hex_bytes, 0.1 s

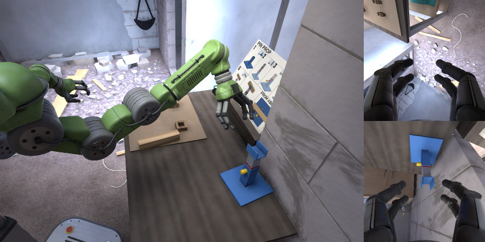R 207 540 594, 36 78 -51, 84 -3 55, 74, tips 18 -45 146, 18 45 147, -18 45 147, -18 -44 147. L -514 682 949, 28 78 56, -81 50 -30, 46, tips 18 31 147, 18 -31 147, -18 -31 146, -18 31 146. Base. Camera 825, 0 67 74, 100 -1 0

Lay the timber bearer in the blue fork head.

8FB78173D7707BA77B68F800800800800800800800800800800800800800800800800800800A22800800800800800800800800800800800800800800800
